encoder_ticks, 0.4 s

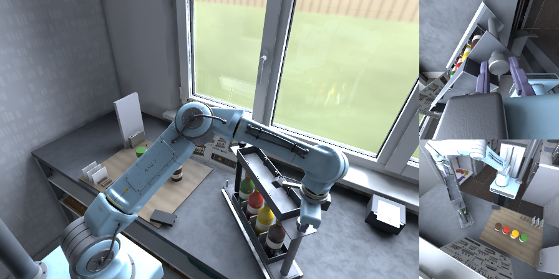R joints 14 52 -69 81 18 97 -37, 428 -431 312, -3 2 -100, -97 -24 2, 31. Torso joints 587. Base. Camera -81 -438 886, 69 43 -58, 54 -84 1
2210,2642,1258,2966,2251,3153,1621,31,587,0,0,2048

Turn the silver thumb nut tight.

2218,2749,1104,2934,2316,3323,2073,1,588,0,0,2048
